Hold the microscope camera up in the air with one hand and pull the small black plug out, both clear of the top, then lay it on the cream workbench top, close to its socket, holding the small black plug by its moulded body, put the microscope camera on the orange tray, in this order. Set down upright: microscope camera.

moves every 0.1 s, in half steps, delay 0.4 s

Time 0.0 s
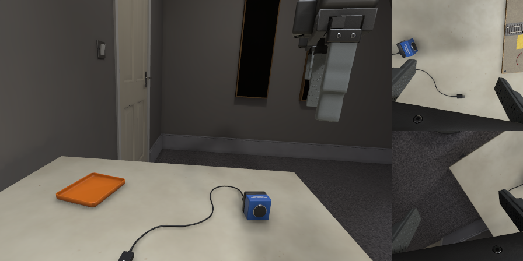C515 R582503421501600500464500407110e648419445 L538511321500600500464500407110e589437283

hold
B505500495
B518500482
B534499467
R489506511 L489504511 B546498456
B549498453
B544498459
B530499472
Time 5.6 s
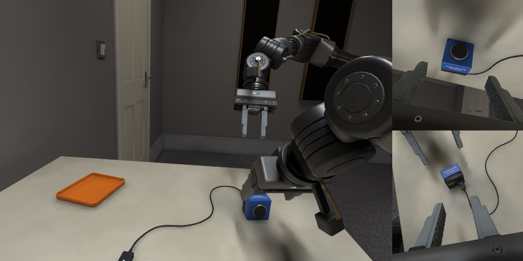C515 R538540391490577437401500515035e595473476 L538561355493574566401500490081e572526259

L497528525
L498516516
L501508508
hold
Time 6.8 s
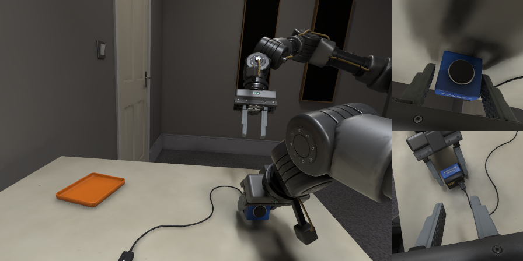C515 R538540392490577437401500515035e595473476 L537574366494574567401500490054e564523262

L500500500500500500490
hold
hold
hold
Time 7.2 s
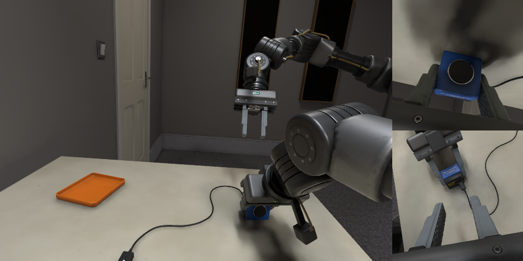C515 R538540392490577437401500515035e595473476 L537574366494574567401501490050e564523263

hold
R500502496 L500492500
R500506489 L500480500
R500510483 L501460502500502500500
R500512478 L504446505500506500500
R501514476 L504436509501514502500
R501514476 L508434514502522499500e475480514
R501514476 L509436518502526499500
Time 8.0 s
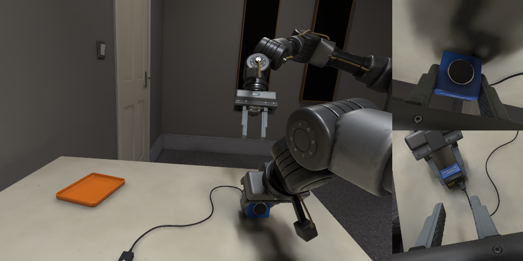C515 R538541390490577437401500515035e595473475 L537571366494574566401501490050e564522263

R499514477 L509442518500526500500
R500512478498498501500 L506454515500522500500
R500508485 L504468511500516500500
R501504491 L505484507500510500500
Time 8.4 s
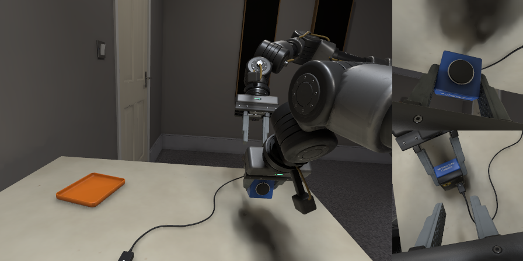C515 R538544386490577437401500515035e593475472 L538559368501574567400500500050e560514263

R500502496
hold
hold
hold
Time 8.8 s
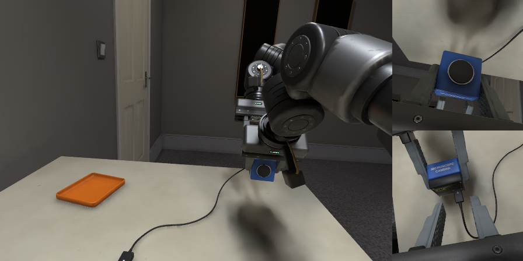C515 R538546382491576436401500514035e592477469 L539551370509574566401500514050e554518269

R501502497
R500508494
R499516487
R500520483501500502494
R500522483
R500518485500500500495
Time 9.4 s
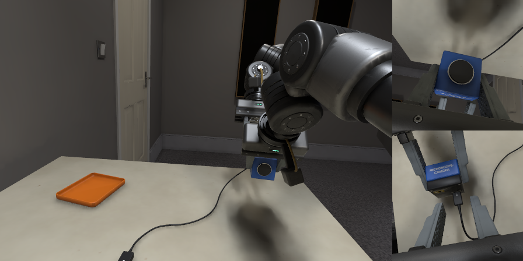C515 R538546381491576436401500514035e592477468 L539551370510574566401500515050e553519270

R500512489
R500508494
hold
hold
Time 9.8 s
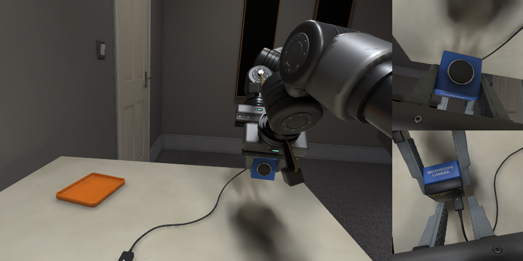C515 R538550378490576436401499514029e591480466 L539551370510574566401500515050e553519270

R500500500
R500500500500500500472
hold
hold
